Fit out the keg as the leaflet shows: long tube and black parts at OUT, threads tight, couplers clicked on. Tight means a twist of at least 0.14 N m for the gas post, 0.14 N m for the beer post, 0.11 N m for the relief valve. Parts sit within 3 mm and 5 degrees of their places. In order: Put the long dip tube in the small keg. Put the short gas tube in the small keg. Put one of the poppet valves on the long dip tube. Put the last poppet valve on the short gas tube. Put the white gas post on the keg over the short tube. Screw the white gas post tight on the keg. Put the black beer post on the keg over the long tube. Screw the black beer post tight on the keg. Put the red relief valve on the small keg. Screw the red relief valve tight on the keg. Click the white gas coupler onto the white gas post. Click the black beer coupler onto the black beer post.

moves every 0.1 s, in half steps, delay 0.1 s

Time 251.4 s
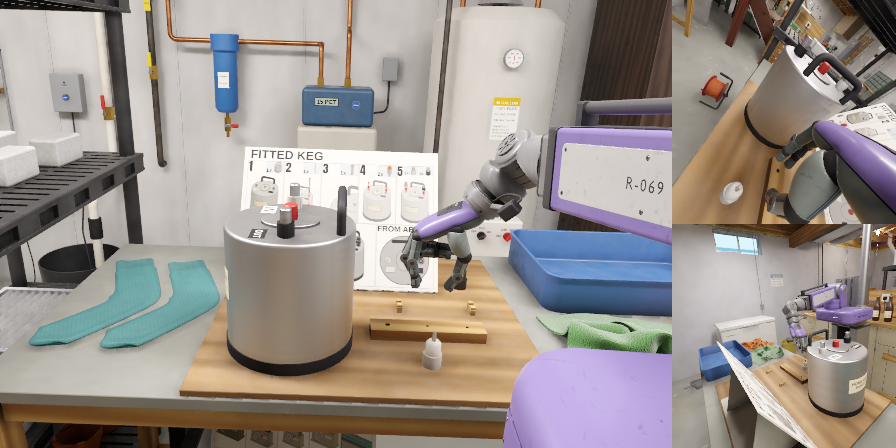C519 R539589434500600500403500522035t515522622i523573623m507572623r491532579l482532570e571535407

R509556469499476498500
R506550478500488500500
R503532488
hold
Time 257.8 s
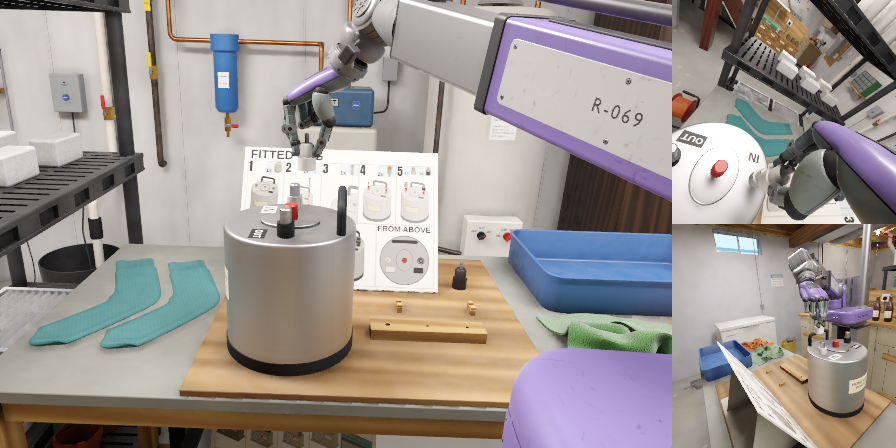C519 R485542462501600499407501537017t515530622i524561623m507561623r492529564l483531556e523497433

hold
R502500496
hold
hold
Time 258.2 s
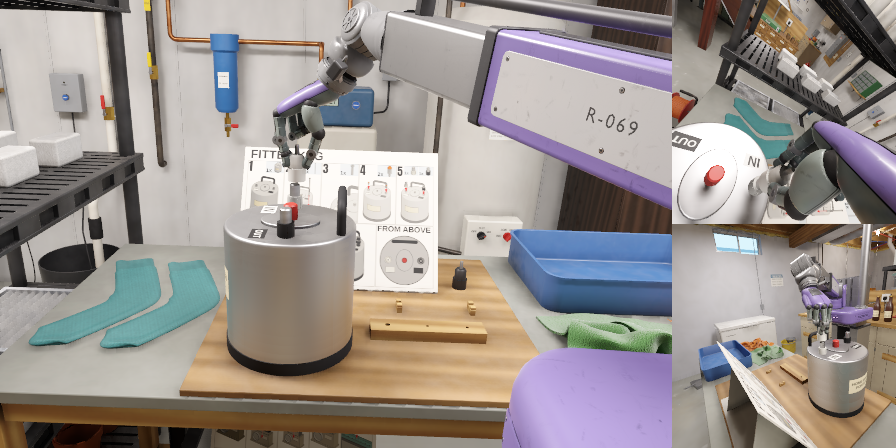C519 R483545462500600500407500537016t515530622i524561623m506560623r492529564l483531556e522498433

R500500500
R497502500
R497502500
R499504498
R502510499
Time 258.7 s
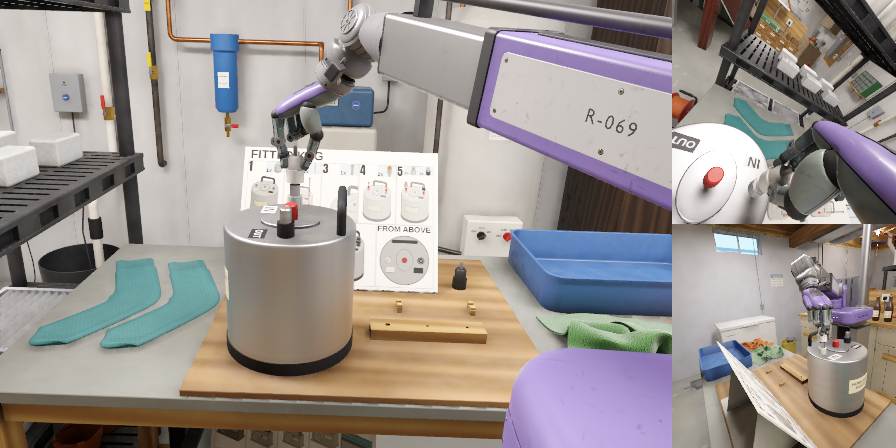C519 R482546462500600500407500537016t515530622i524561623m506560623r492529564l483531556e521499433

R502518499
R502522499
R502522499
R503520498
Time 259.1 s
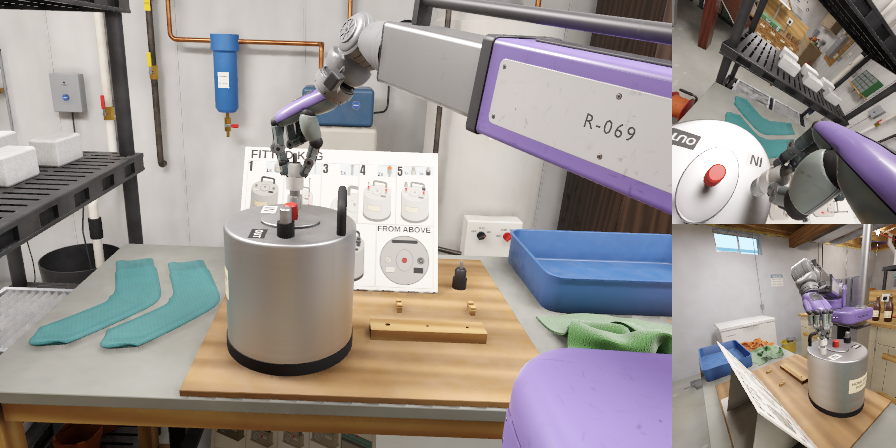C519 R482550462500600500407500537016t515530622i524561623m506560623r492529564l483531556e521503433

R503518498
R502514499
R502518499
hold
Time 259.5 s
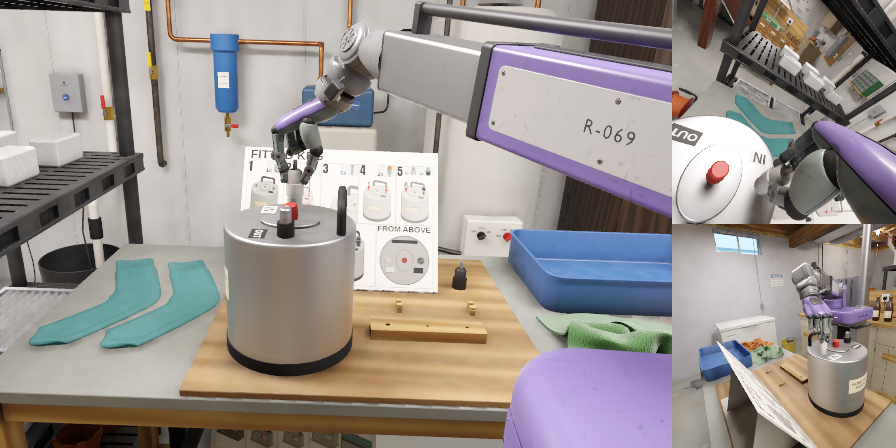C519 R482552462500600500407500537016t515530622i524561622m505560622r492529564l483531556e521505433

Rt502520493m500491497
R502506499
R502498499
R502492499
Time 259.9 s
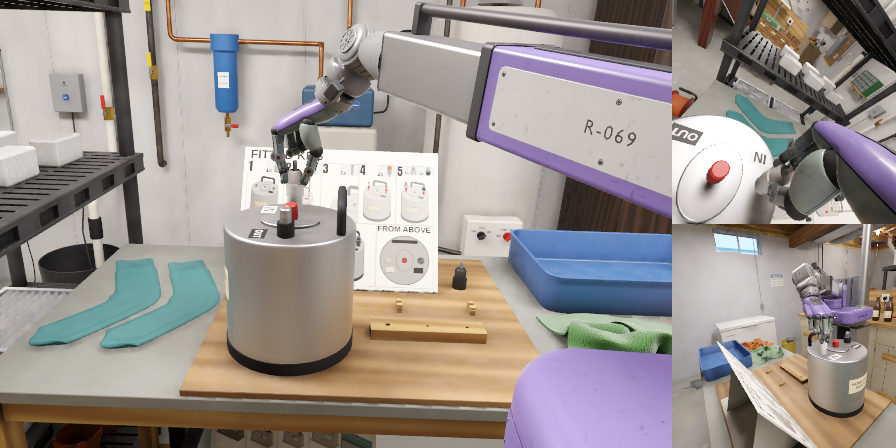C519 R482552462500600500407500537016t515530622i524561622m506560623r492529564l483531556e521504433

R502490499
R502490499
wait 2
Rt500510497i499496499m500495498r500500499
Rt500500499i499500500m500500499r500500501l500500501
Rt500499500i500501500m500501500r499500500l499500500
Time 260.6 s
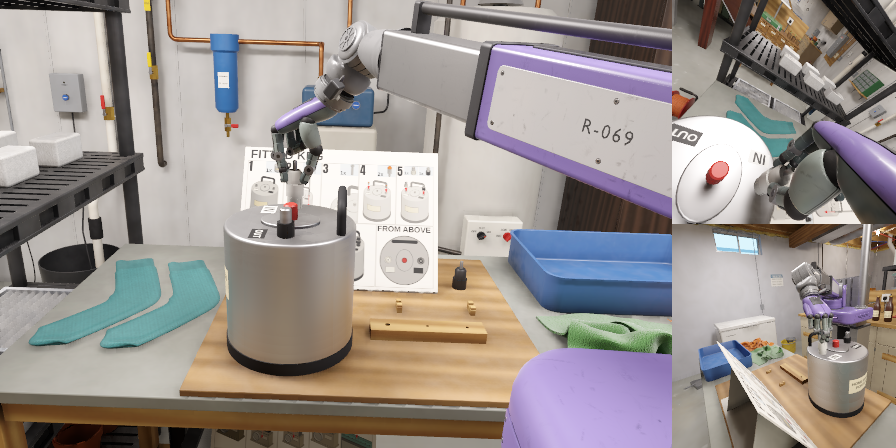C519 R482551462500600500407500537017t516529622i524561623m506560623r492529564l483531556e521504433

R503490498r500500499l500500499
R503474498t500500499i500501500m500501500r500500499l501500500
R504454499t500500499i500501500m500501500l501500500
R508438501t500496500i500505500m500505500r500500501l500500501
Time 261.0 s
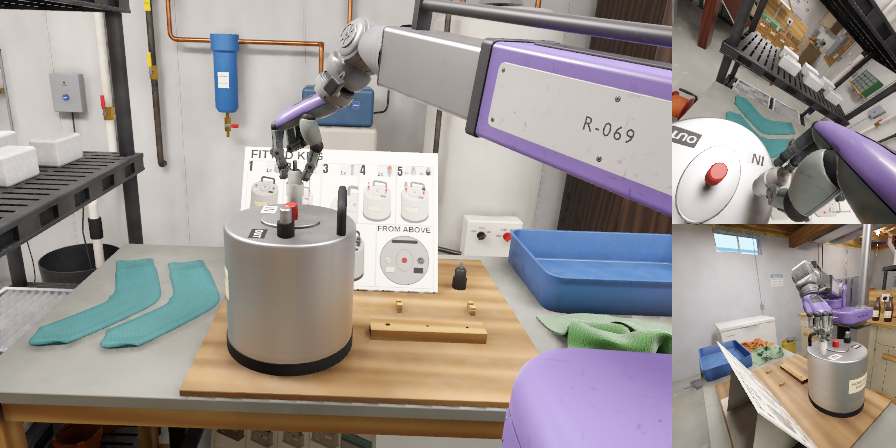C519 R482548462500600500407500537021t516527622i524563623m506562623r492529565l483531556e521500433

R522436506t500493500i500509500m500510500r500500505l500500506
R553454518t500495500i500508500m500510500r499501509l500499507
R582476532l500500506
R601502540i500502500r500502506l500501504
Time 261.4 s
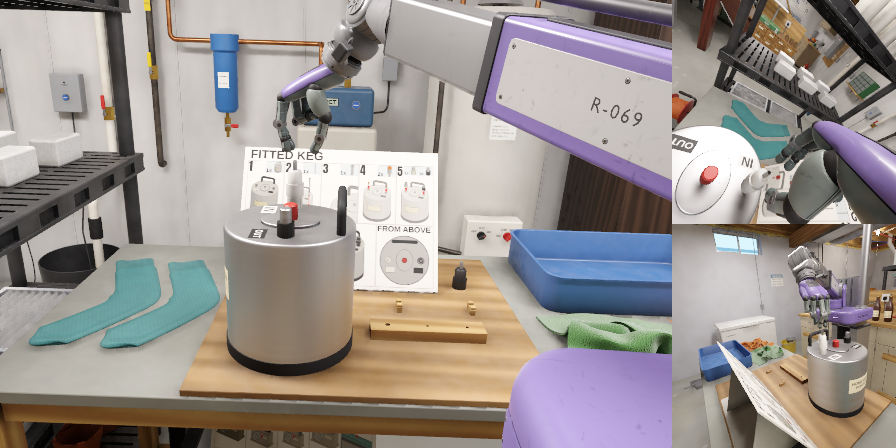C519 R489538465500600500407500537036t515521622i524571623m506572623r492529572l483530562e529492436

R605518542r500501503l500501503
R603530544499504498500t500501500m501500500r500501504l500502507
R602536542499510498500
R599540542500514500500l500501502
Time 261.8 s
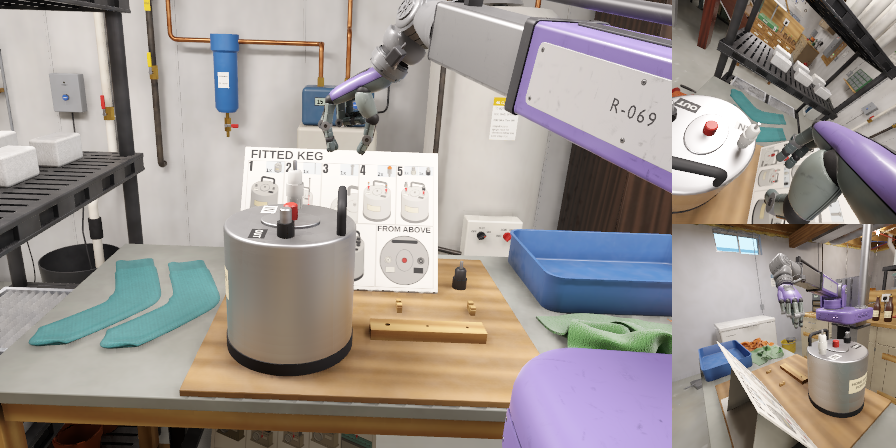C519 R509542473500600499408500538037t515522622i524573623m506573623r491531577l482532568e546497444

R598542540502514499500l500500502
R598546540502516499500
R598550540502518499500
R595554539500520500500
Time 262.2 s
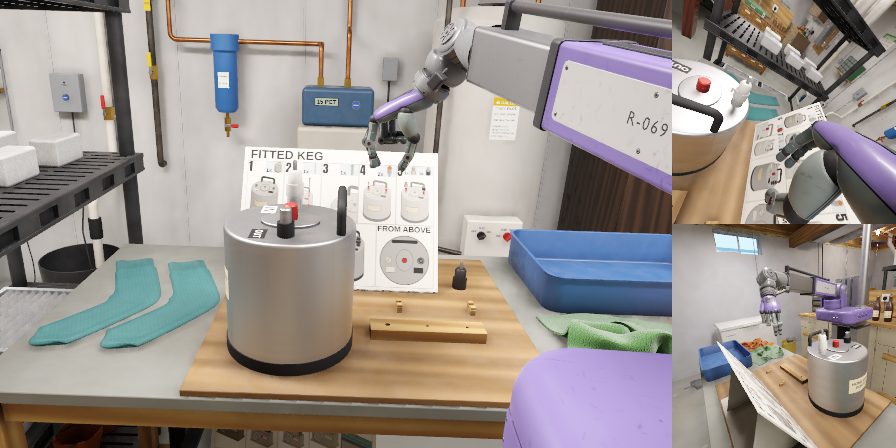C519 R528551482500600499412500548036t516522622i524573623m507573623r491531579l482532570e561505448

R593556539502520499500
R591558540502522499500
R590562539502520499500
R584566538500518500500
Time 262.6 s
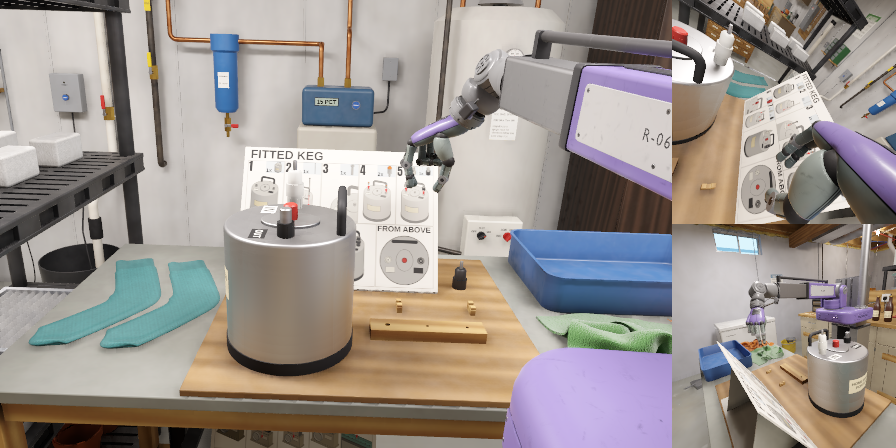C519 R546563490500600499420500560036t516522622i524573623m507573623r491531579l482532571e575515452

R581570537502518499500
R576576536502516499500
R569584534502514499500
R556592529
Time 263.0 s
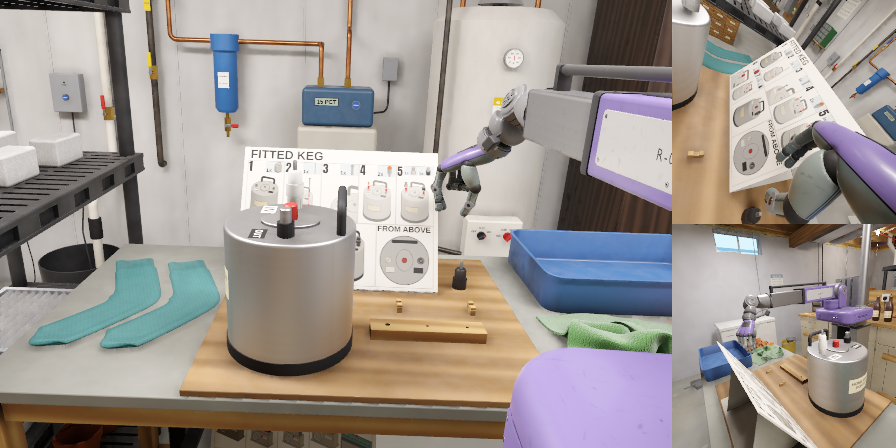C519 R561578498499600500427500568036t516522622i524573623m507573623r491531579l482532571e586528457

R540594525502504499500
R518582514
R504562505
R497532500
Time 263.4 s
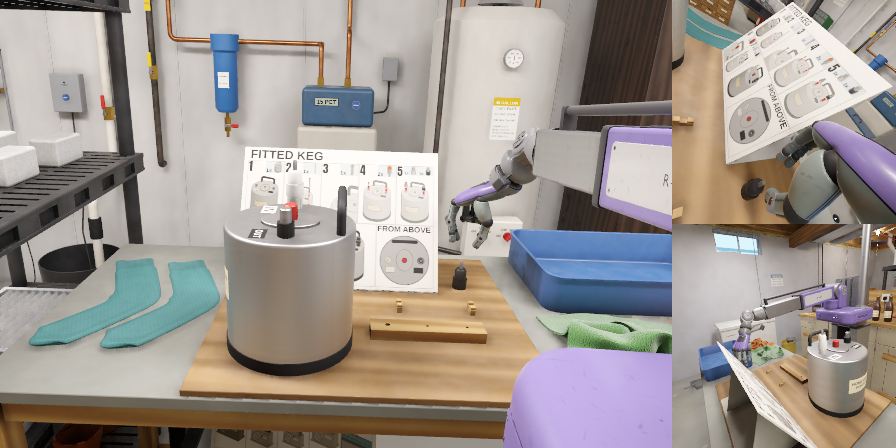C519 R568596503500600500429500570036t516522622i524573623m507573623r491531579l482532571e590543461

R499510498
hold
hold
hold
R500514497m500499500
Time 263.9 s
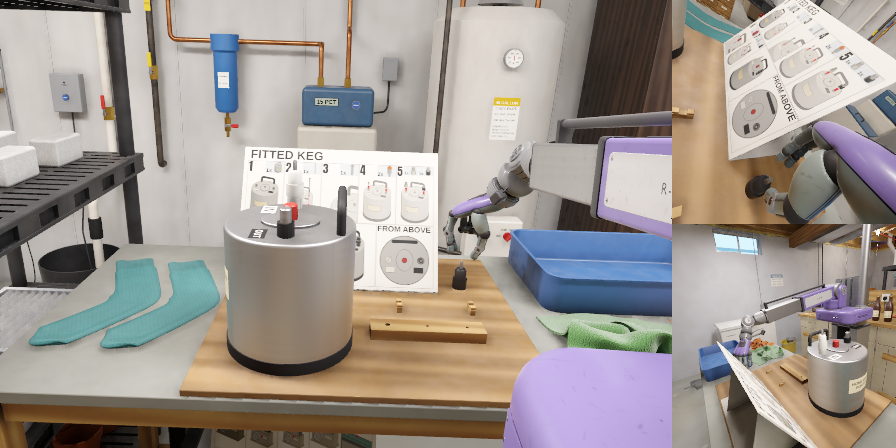C519 R567598503500600500429500570036t516522622i524573623m507573623r491531579l482532571e589544461

R500530497
R500542497
R500542497
R500542497
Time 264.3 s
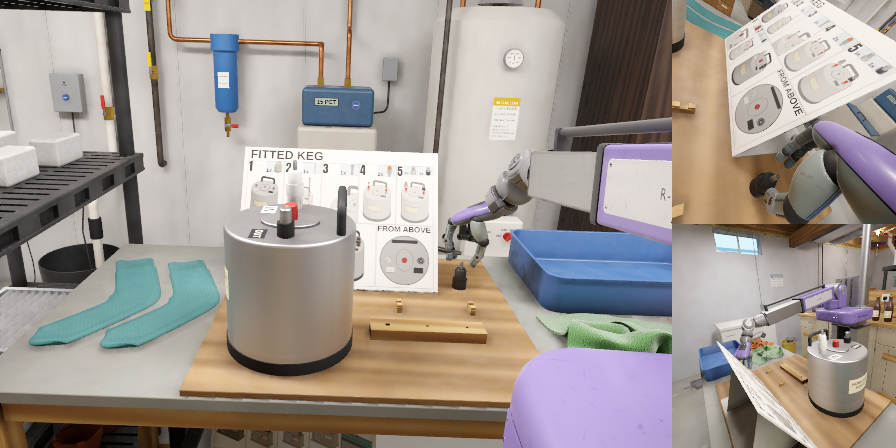C519 R567605503500600500429500570036t516522622i524573623m507572623r491531579l482532571e589551461

R502536499
R502520499
hold
R500498497
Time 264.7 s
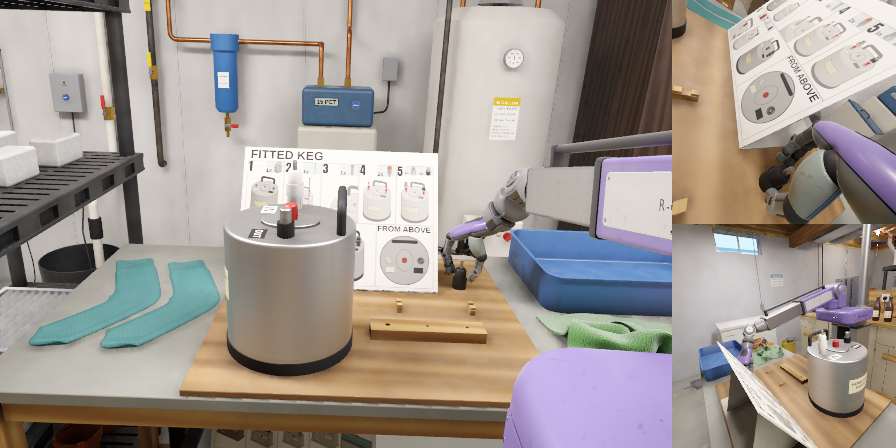C519 R567611503500600500429500570036t516522622i524573623m507572623r491531579l482532571e589555461

hold
hold
Rt499503500i500498500m500496500
R502496499500502500500t499505500i500497500m500494500
Ri500497500m500494500
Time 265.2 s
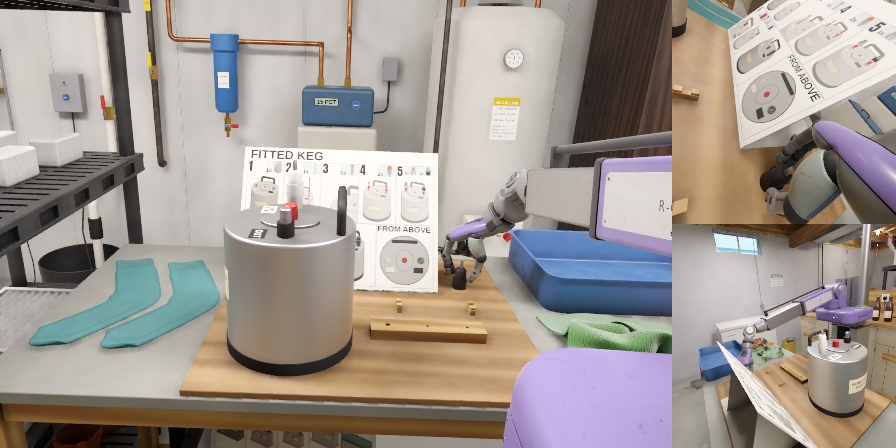C519 R567611503500600500429500571030t515525622i524571623m507569623r491531579l482532571e589555461

R502498499500500500500t500504500i500497500m500494500
Rt500504500i500497500m500494500
Rt500504500i500497500m500494500
Rt500499500i500496500m500499499
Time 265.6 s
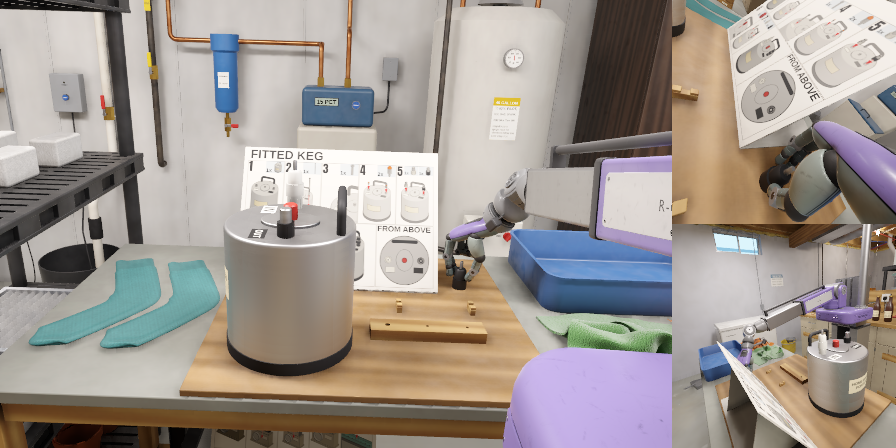C519 R567611503500600500429500571022t515529622i524567623m507563624r491531579l482532571e589555461

hold
Ri500496500
Ri500496500
Ri500496499
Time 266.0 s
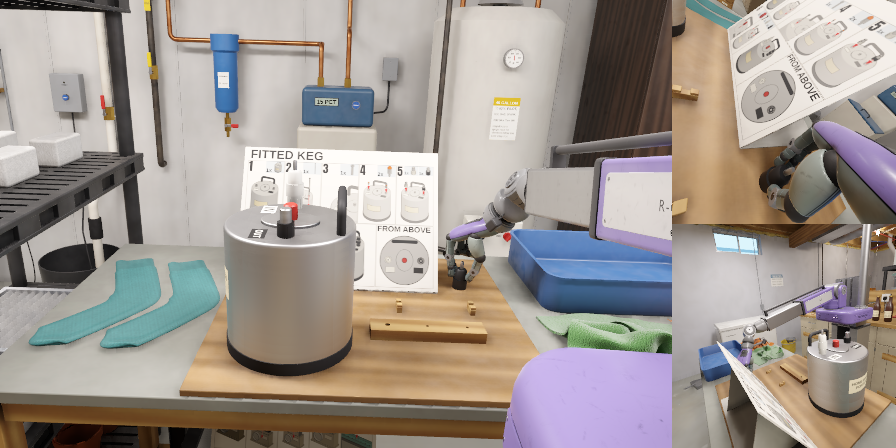C519 R567611503500600500429500571021t515527622i524563623m507563623r491531579l482532571e589555461

R500496497i500496499m500501500
Rt501504499i500499500m500499500
Rt501510498i499498500m499497499r500499497l501500498
Rr500499496l501499496
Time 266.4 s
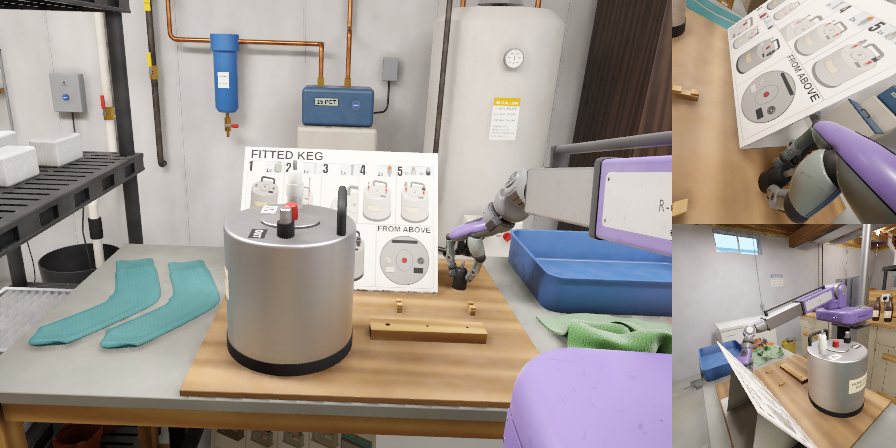C519 R567611503500600500429500571019t515529622i524562623m506562622r491531578l482532570e589555461

Rt501508498i499495499m500496499r500499496l502499496
Rt501509497i499494498m500495498r500499496l502499496
Rt501511497i499493499r500499496l501499496
Rm500495498r500499496l501499496
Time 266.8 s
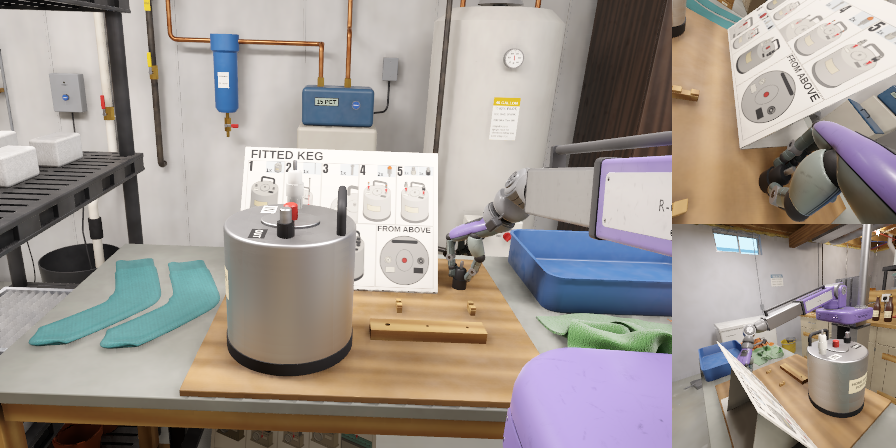C519 R567611503500600500429500571017t515529622i524562623m506562622r492530574l484530564e589555461

Rt501512496i499492498m500494498r500499496l501499496
Rt501513496r500499496
Rr500499496l500500498
Rt501514496r500499496
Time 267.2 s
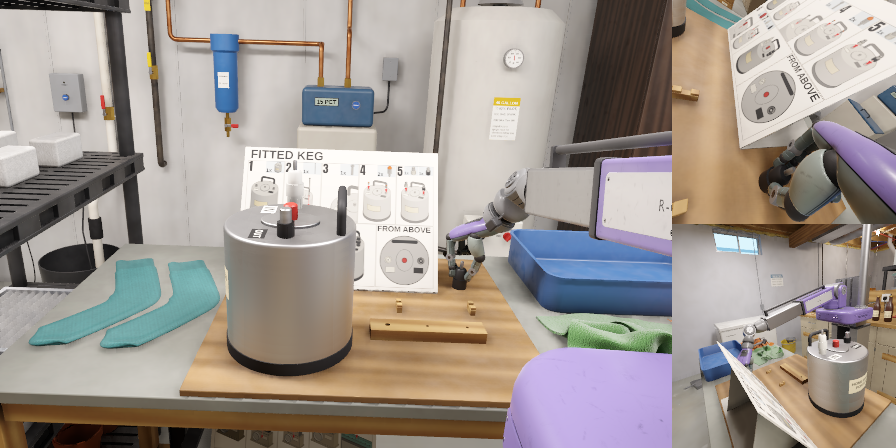C519 R567611503500600500429500571017t515530622i524561623m507561622r492528569l484530559e589555461

Rm499493497r500499496l500501499
R499486496t502515495i498492498r500500496l500501499
R497464492l500501499
R489438481500498500500l500501499
R475416466t502515495i499491498r500501497
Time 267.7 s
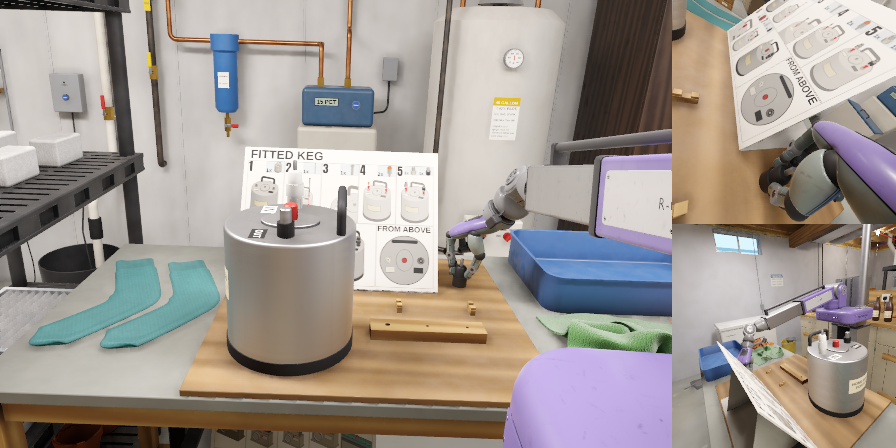C519 R567607502500600500429500571017t515530622i523561623m506561622r492528566l483531557e588550460

R463406453500496500500
R456404446t502517494i499490497m500492497
R453408442498496501500
R450410442498496501500
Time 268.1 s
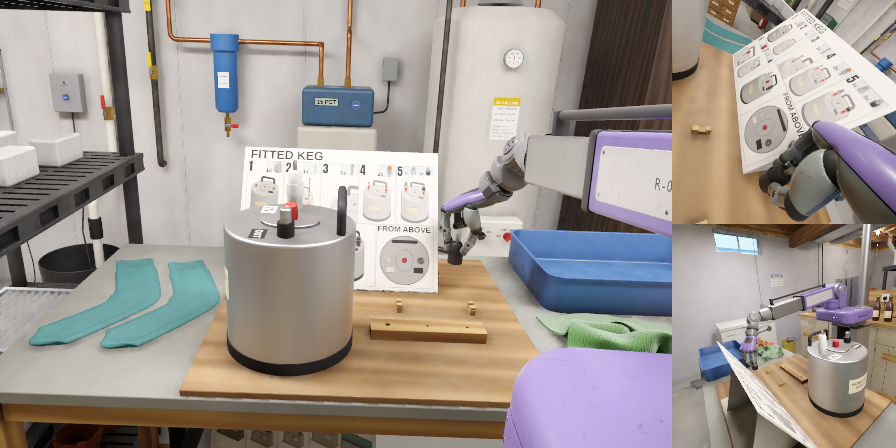C519 R559589493500600500428500569016t515530622i524561623m506561622r492529564l483531556e581534450

R449414440500496500500
R445414438500496500500
R444418437500496500500
R443420438498494501500
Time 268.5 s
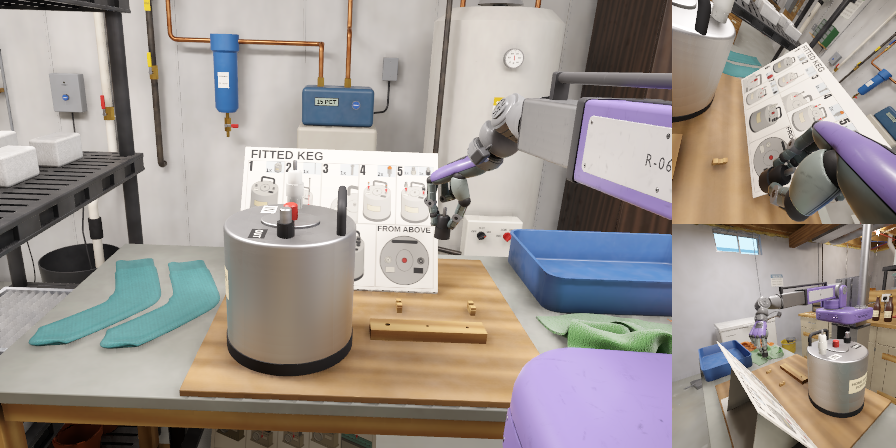C519 R548572481501600500426500567016t515530622i524561622m506561622r492529564l483531556e573520439

R440424437498494501500
R437426437498494501500
R435428434
R433430432498496501500
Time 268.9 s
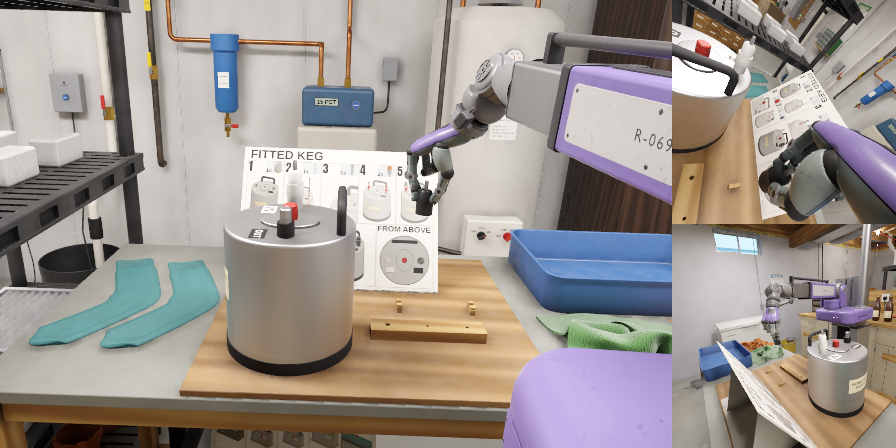C519 R536558469501600500423501564016t515530622i524561622m506561622r492529564l483531556e563508428

R431434432498496501500
R427438434498494501500
R426444432
R423450432501496502500
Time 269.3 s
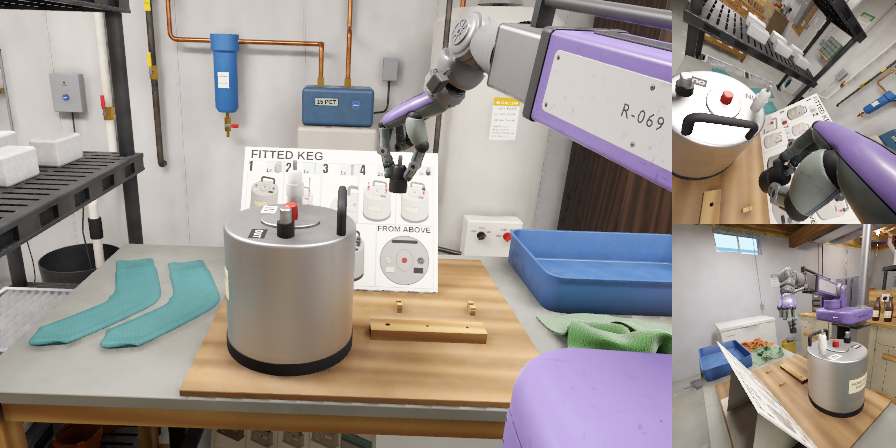C519 R522545456501600500422501562016t514530622i524561622m506561622r492529564l483531556e551498416

R419456430501496502500
R417462430
R415470431498498501500
R411482431498498501500
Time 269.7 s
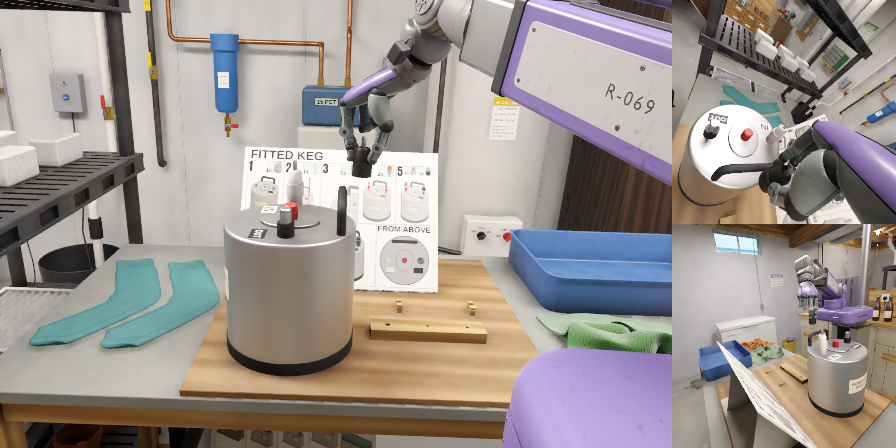C519 R505537442501600500421500561016t514530622i524561622m506561622r492529564l483531556e538492405

R409500433
R411520436
R429536450
R454546467
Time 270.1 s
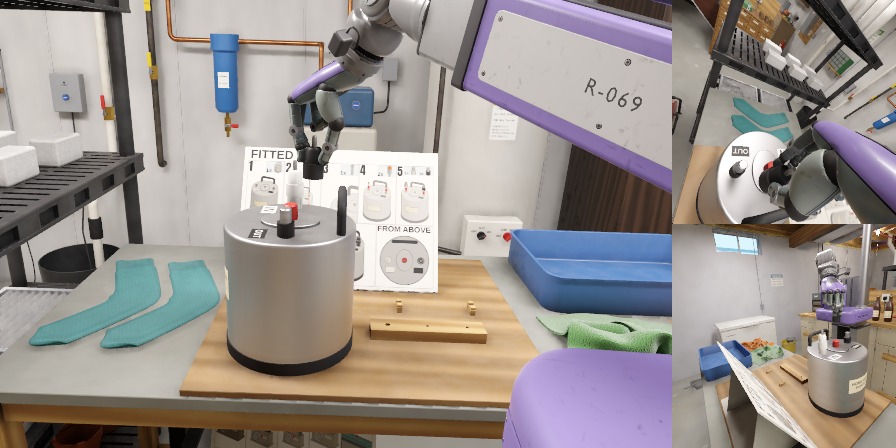C519 R487538429501600500420501560016t514530622i524561622m506561622r492529564l483531556e525495395

R478538484
R494520495
hold
hold
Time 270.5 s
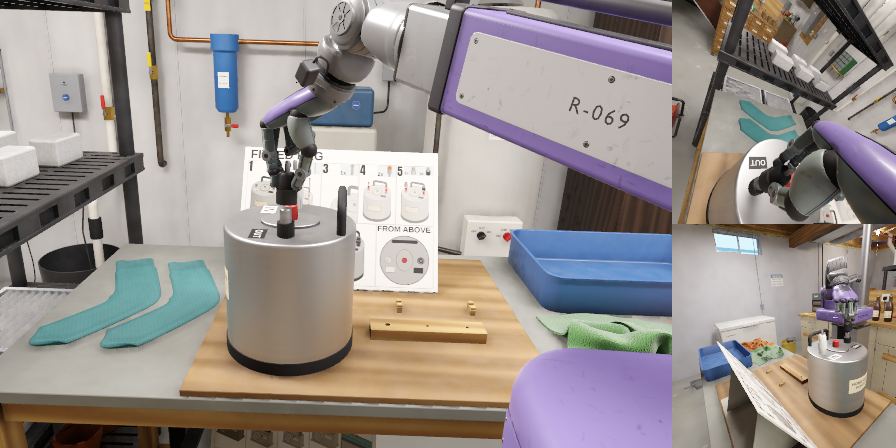C519 R482545427500600500420500560016t514530622i524561622m506561622r492529564l483531556e522499393

hold
R500502500503500498500
R498506501508500494500
R498506501
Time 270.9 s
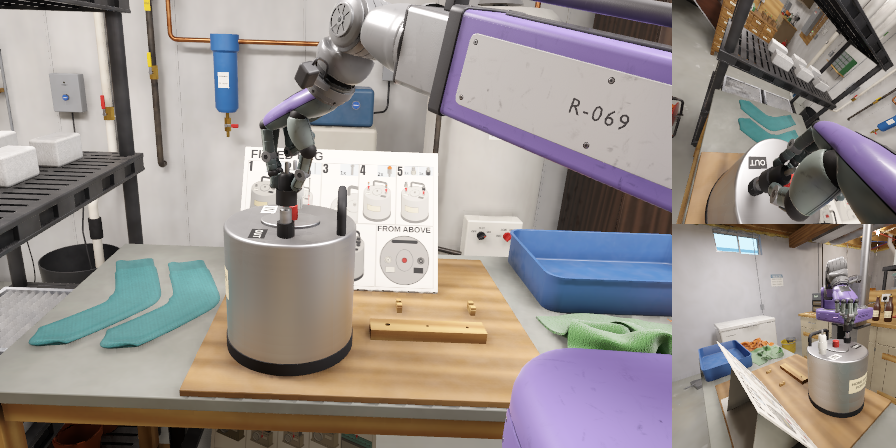C519 R482545427502600502420500560016t514530622i524561622m506561622r492529564l483531556e521500393

R500504500
R502510499
R502520499
R502524499
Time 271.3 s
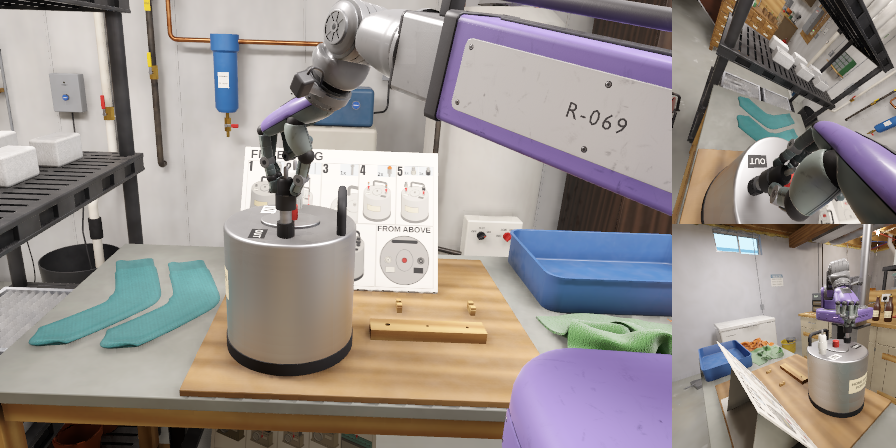C519 R482548427503600503420500560016t514530622i524561622m506561622r492529564l483531556e521502392

R502524499
R502520499
R503518498
R503514498
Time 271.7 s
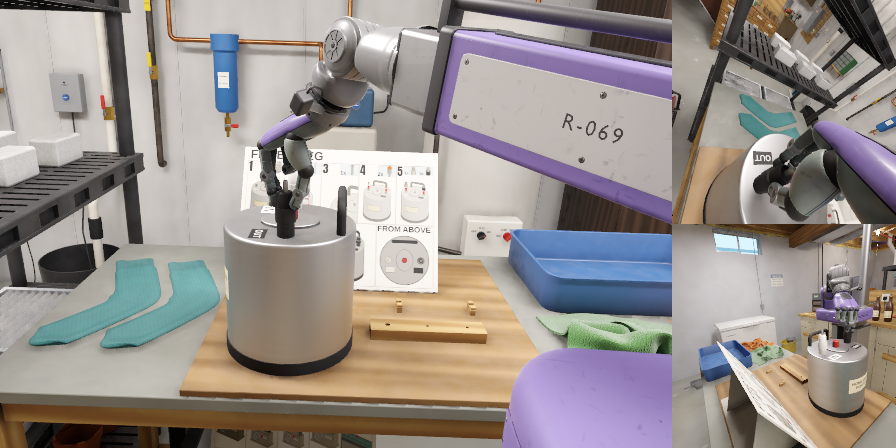C519 R482552427503600503420500560016t514530621i524561622m506561622r492529564l483531556e521505392

R503518500
Ri497489497
Ri498491498
R503506500
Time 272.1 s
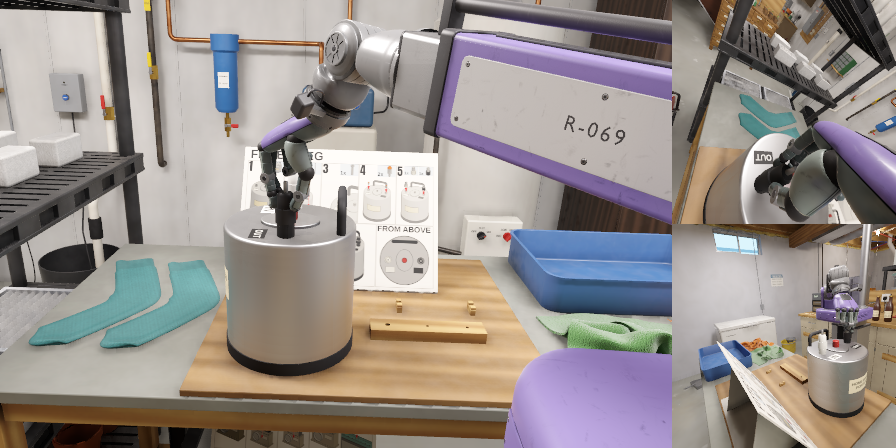C519 R482552427502600504420500560016t514530621i524561623m506561622r492529564l483531556e521506392

R503498500
R503492500
R503490500
R502490499
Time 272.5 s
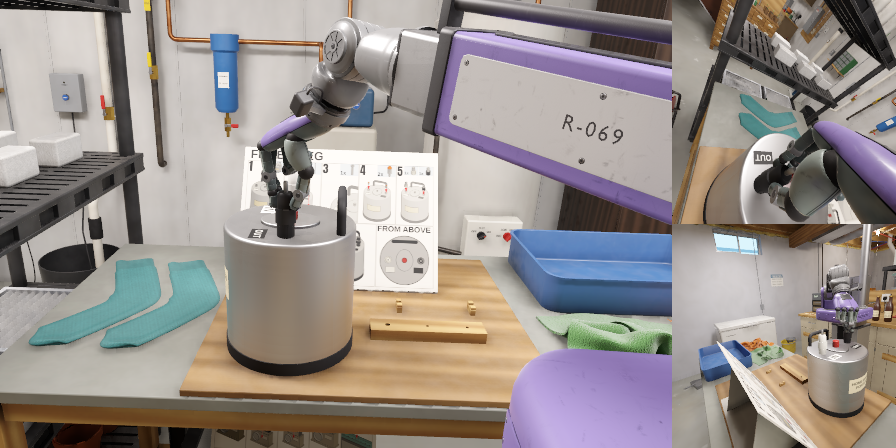C519 R482552427503600503420501560016t514530622i524561623m506561622r492529564l483531556e521505392

R503490498
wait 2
Rt502513496i499494499m500494498
Rt500505499i500498500m500498500
R502492499t500499500i500501500m500501500r500500501
R502490499r500499500
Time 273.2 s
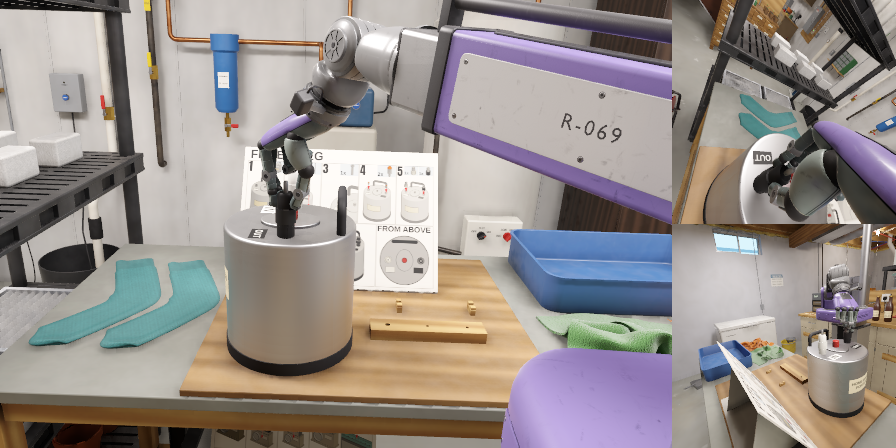C519 R482551427503600503420500560018t515529622i525562623m506562623r492529564l483531556e521504392

R502474499m500501499r500500499
R503452498t500499499i500501500r500500499
R508428494t500497500i500503501m500503500
R515416487t500494500i500509500m500507500r500500503l500499504
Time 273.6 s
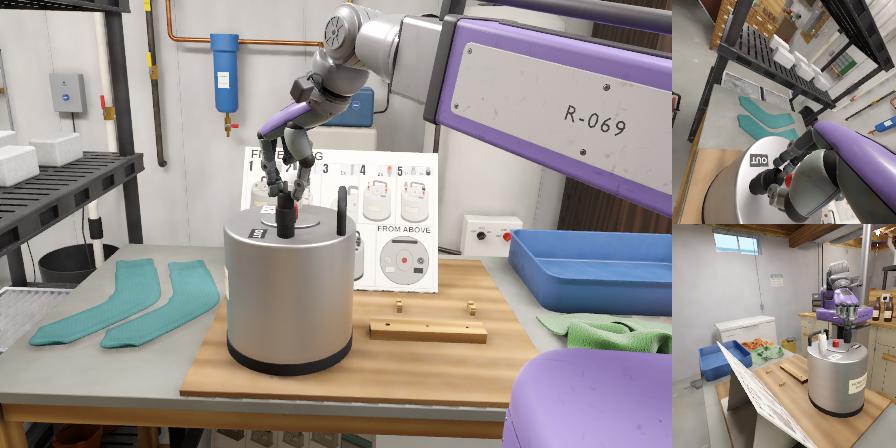C519 R482545427503600503420500560021t514528621i524563623m506563622r492528565l483531556e521498392

R529410469498500501500t500492500i500513500m500510500l499500505
R541414455495500504500t501490500i500513500m500512500r499502508l500501509
R545432453495500504500t501489500i499511499m500512500r499501506l500501506
R536452461495500504500t500489500i499509499m500511500
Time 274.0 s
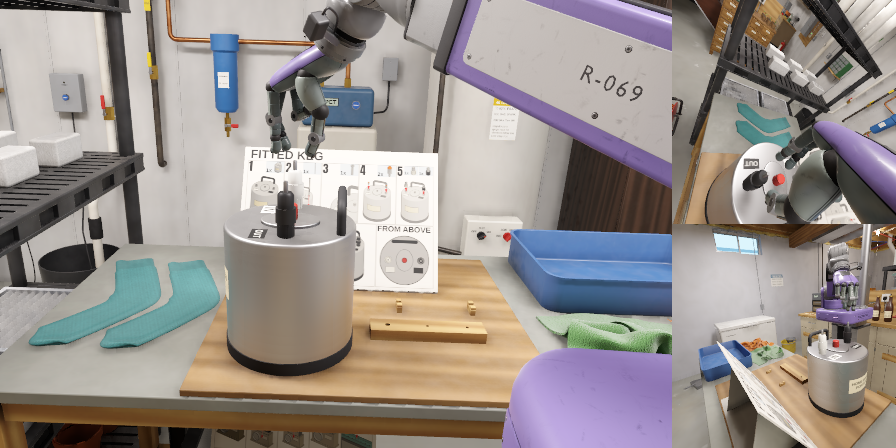C519 R488528421501600502420500560044t515518622i524577624m506576623r492529571l482531564e528485386

R521476478t500493500r500501503l500501502
Rt500498500i500503500m500504500r500501503l500501502
Rr500501503l500501502
Rr500501503l500500505
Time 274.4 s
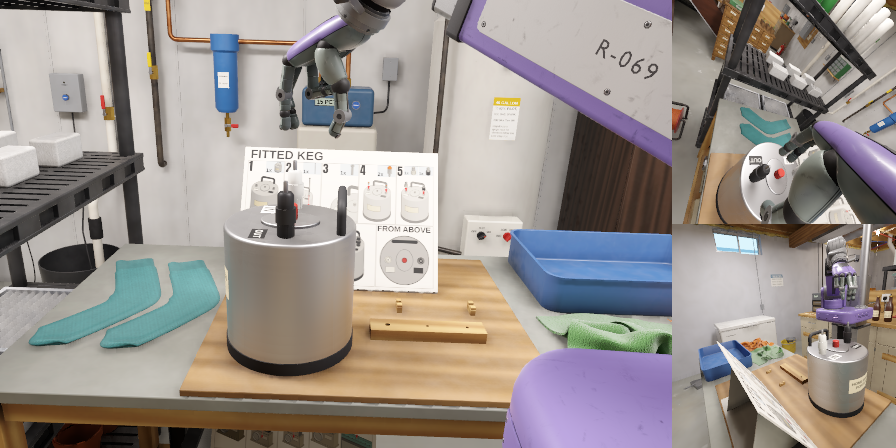C519 R491524417500600501420500560060t515510622i524585623m506585623r492530576l482532566e530483384

Rl500500504
Rl500500502
Rl500500501
hold
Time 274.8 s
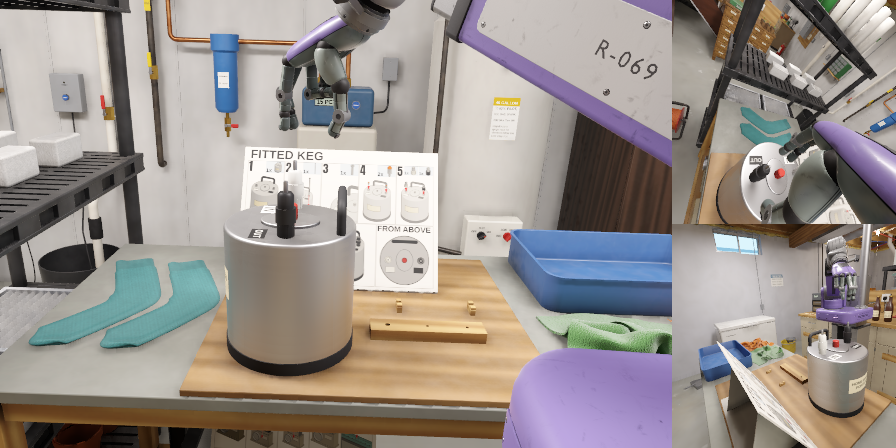C519 R491524417500600500420500560060t515510622i524585623m506585623r492531578l482532570e530483384

hold
hold
hold
hold
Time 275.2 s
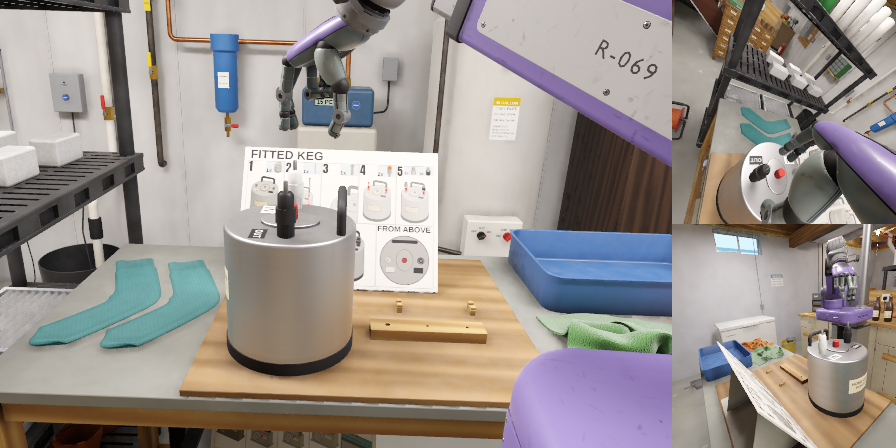C519 R491524417500600500420500560060t515510622i524585623m506585623r492531578l482532571e530483384

hold
hold
hold
hold
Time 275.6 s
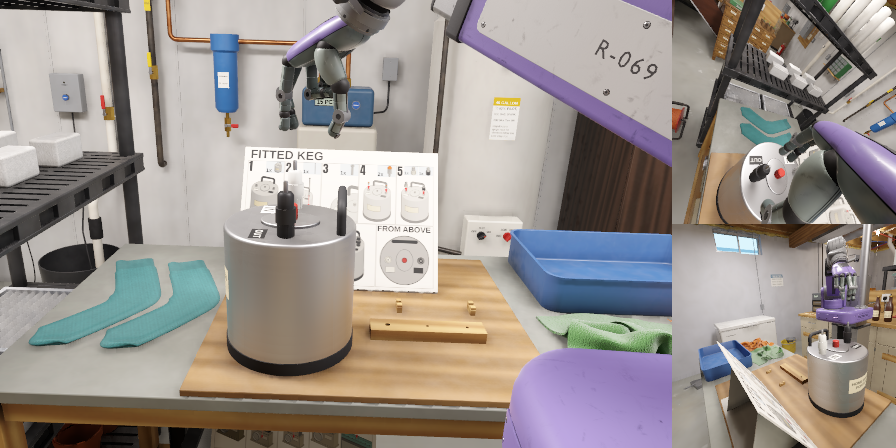C519 R491524417500600500420500560060t515510622i524585623m506585623r492531578l482532571e530483384

done
